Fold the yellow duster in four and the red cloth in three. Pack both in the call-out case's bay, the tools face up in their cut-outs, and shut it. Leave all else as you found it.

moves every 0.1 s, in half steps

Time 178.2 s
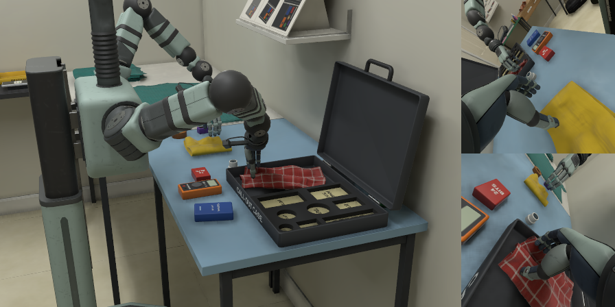C521 R513655619503600502495499600051t512507605i518571605m503571605r490571602e498574534 L480647687500600501469499595066t513500605i518422605m503421605r490421602e425550707

R498506499
R498512499
R500516500
R500518500
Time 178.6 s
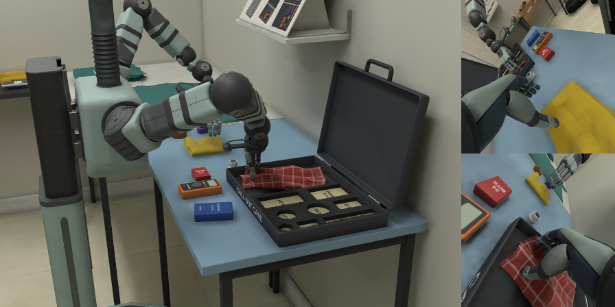C521 R513658620503600502495498600051t512507605i518571605m503571605r490571602e499575534 L480647687500600501469499595066t513500605i518422605m503421605r490421602e425550707

R500518500
R497516501
R497514501
R500508500
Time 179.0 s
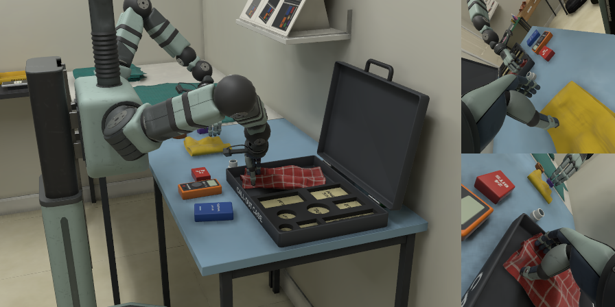C521 R513662620503600502495499600051t512507605i517570605m503571605r490571602e501577535 L480647687500600501469499595066t513500605i518422605m503421605r490421602e425550707

R500506500i500501500
hold
hold
hold
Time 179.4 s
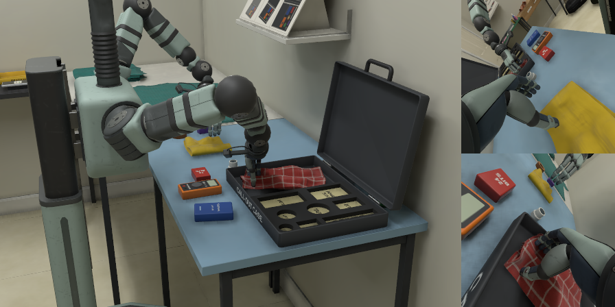C521 R513662620504600502495499600051t512507605i518571605m503571605r490571602e501577536 L479647687500600501469499595066t513500605i518422605m503421605r490421602e425550707

R500502493500496500500t500498500i500502500m500502500r500503500
R500502488502494501500t500494500i500506500m500506500r500506500
R502500485502492501500t500489499i500509500m500509500r500509500
R502502485500492500500t501485499i500510500m500511500r500510500
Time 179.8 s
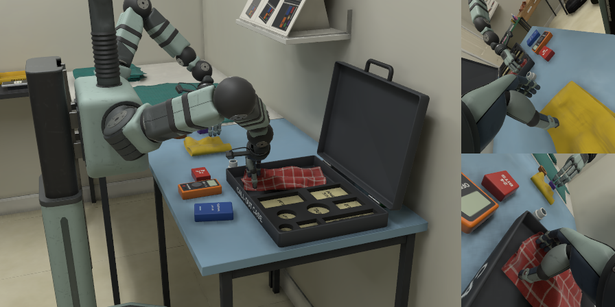C521 R514662618503600502490498599066t512500604i518578605m503578605r490578603e500578534 L480647687500600501469499595066t513500605i518422605m503421605r490421602e425550707

R501502487500492500500t501483497i500508500m500511500r500511500
R499500486500492500500t501484495i500509499m500510500r500510499
R501498487500494500500i500508498
R501498487500494500500t500496498i500506498m501504500
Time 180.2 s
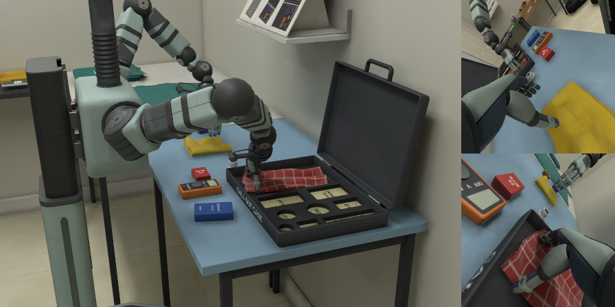C521 R514663615503600502485498599081t513483600i518589604m503589605r490590602e500578533 L480647687500600501469499595066t513500605i518422605m503421605r490421602e425550707

R501498487501492498500t499504502i500501500r500501500
R501498487500492500500t499506503
R500500488500492500500
R500500488500492500500t500503501m500499500
